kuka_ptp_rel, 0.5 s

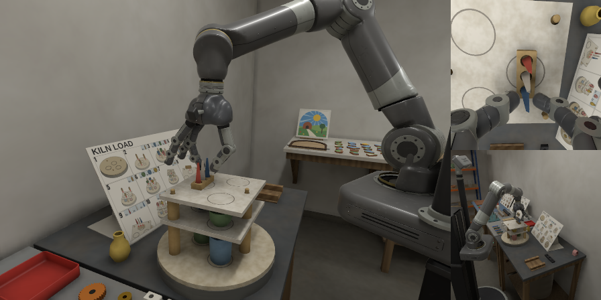R joints -6 27 62 100 -51 79 26, 373 424 249, 5 2 -100, 87 49 5, 16, tips 0 -20 176, 30 99 174, 0 19 178, -30 99 175. Torso joints 767. Base. Camera -150 767 441, 77 -59 -24, -60 -80 2

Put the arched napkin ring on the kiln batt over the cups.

PTP_REL {A1 0.94, A2 -2.95, A3 1.39, A4 -4.87, A5 0.78, A6 7.52, A7 -5.96}
GRIP(25.6)
SET_thumb({thumb_x 0.0, thumb_y -1.0, thumb_z -0.1})
SET_index({index_x 0.0, index_y 15.8, index_z -11.8})
SET_ring({ring_x 0.0, ring_y 16.7, ring_z -12.7})
